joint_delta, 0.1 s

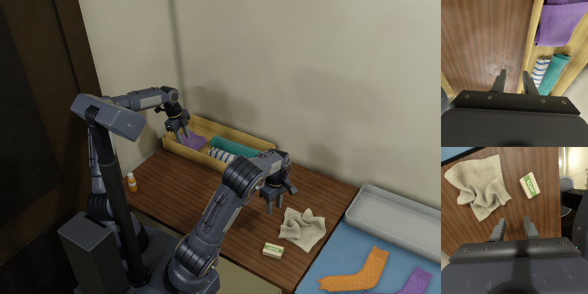R joints 0 18 -3 102 -22 63 -69, 424 -274 149, -5 0 -100, -97 23 5, 39. L joints 13 33 16 76 -20 68 -83, 557 247 174, 8 -17 -98, 100 2 8, 35. Torso joints 493. Base. Camera -607 -828 1376, 62 47 -63, 57 -82 -5

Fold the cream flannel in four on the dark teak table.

R533506489490500487456500 L523472522549548488493500 B500500500
